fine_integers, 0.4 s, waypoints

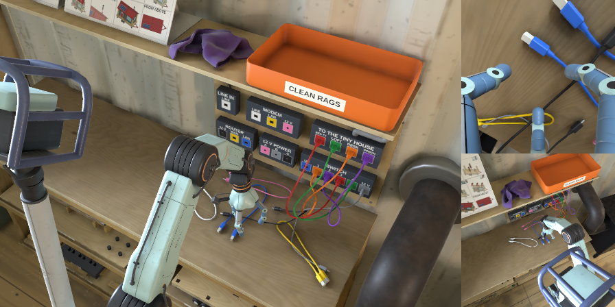R 478 -10 51, -11 -20 -97, 98 15 -14, 76, tips 0 -46 147, 39 23 147, -40 23 147. Base. Camera -358 -457 1298, 61 37 -70, 52 -86 0
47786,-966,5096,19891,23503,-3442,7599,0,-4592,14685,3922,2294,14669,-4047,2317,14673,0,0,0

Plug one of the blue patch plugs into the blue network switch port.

47401,422,7255,16480,28620,-2394,4081,0,-2646,14682,2313,1352,14668,-2369,1379,14675,0,3,2
